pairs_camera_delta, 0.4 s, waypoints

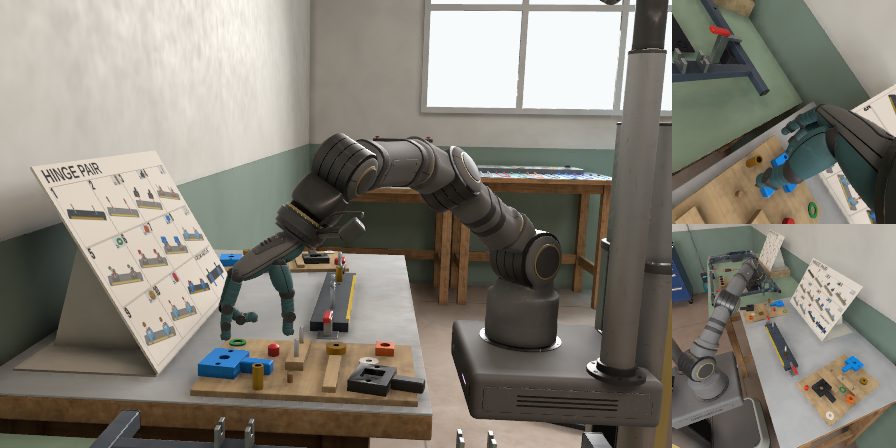R -92 122 727, -1 99 16, -97 3 -24, 44, tips 12 4 106, 14 77 107, 4 45 89. Base. Camera 327, 2 -99 -17

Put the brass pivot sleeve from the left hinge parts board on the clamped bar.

position x=+0 y=+0 z=-1 grip=+37 thumb thumb_x=+1 thumb_y=-14 thumb_z=-3 index index_x=+6 index_y=+12 index_z=-2 middle middle_x=+2 middle_y=+45 middle_z=+16 | base forward=+0 left=+0 turn_left=+0.0
